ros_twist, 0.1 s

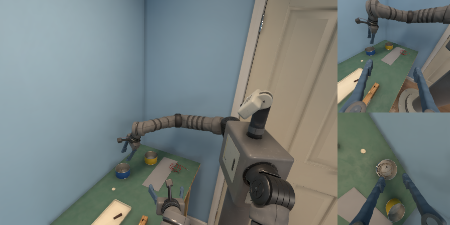R 674 -244 163, 38 -19 -90, 60 -69 40, 54. L 399 124 270, 12 -91 -40, -99 -9 -8, 124. Camera 404 704 887, 1 -92 -39, -100 -3 6

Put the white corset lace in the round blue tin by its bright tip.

right_twist: {linear: {x: -0.005, y: 0.000, z: 0.025}, angular: {x: -0.02, y: -0.05, z: 0.00}}
right_gripper: {position: 0.070}
left_twist: {linear: {x: 0.000, y: 0.000, z: 0.000}, angular: {x: 0.00, y: 0.00, z: 0.00}}
left_gripper: {position: 0.124}
